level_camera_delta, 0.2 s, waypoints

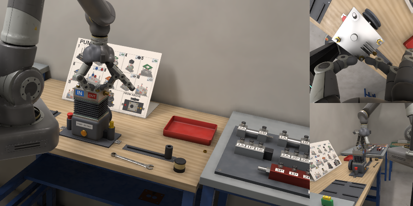R -159 598 1504, 0 100 -1, 94 0 34, 18, tips 0 -22 158, 30 122 159, 0 19 160, -30 124 157. Base. Camera 1596, 4 39 92, 100 -9 0

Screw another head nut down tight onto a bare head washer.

R500505500500495500500t500500500i500503497m500500500r500500501 B500500500
